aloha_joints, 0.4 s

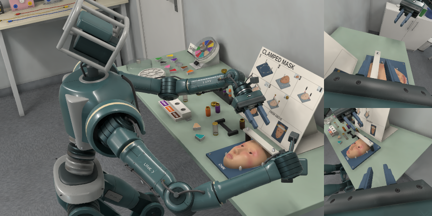R joints 43 61 -16 69 -72 90 -67, 521 -425 145, 35 71 -61, 90 -44 1, 31. L joints 65 1 -50 63 -97 63 -41, 574 -147 141, 11 -84 -54, -99 -12 -1, 38. Torso joints 314. Base. Camera -66 -1487 1024, 18 86 -47, 96 -26 -11
[1.136, 0.024, -0.873, 1.096, -1.690, 1.091, -0.718, 0.35, 0.748, 1.064, -0.280, 1.199, -1.261, 1.577, -1.175, 0.28, 0.314, 0.000, 0.000, 0.000]

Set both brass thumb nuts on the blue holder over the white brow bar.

[1.139, 0.020, -0.872, 1.088, -1.685, 1.094, -0.726, 0.35, 0.749, 1.064, -0.281, 1.198, -1.261, 1.577, -1.175, 0.28, 0.314, 0.001, 0.011, 0.000]
